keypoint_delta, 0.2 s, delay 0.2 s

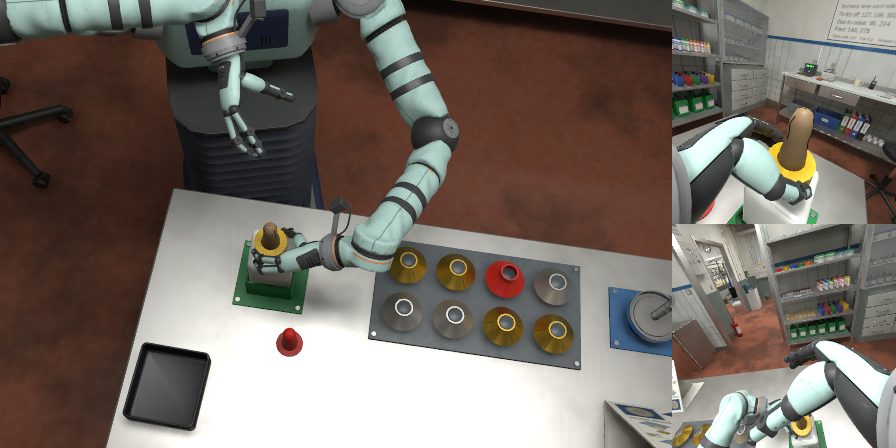R -42 921 597, 76 58 -29, -43 12 -89, 81, tips 13 -10 103, 18 89 104, 3 90 105. L -50 1213 531, -56 58 60, 73 -1 69, 54, tips 13 -6 105, 18 -73 106, 3 -73 105. Camera 2186, 5 90 43, 100 -5 0

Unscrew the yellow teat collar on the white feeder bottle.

R501500501499500499500499499 L530501553402500404485500391t500486499i500508500m500506499
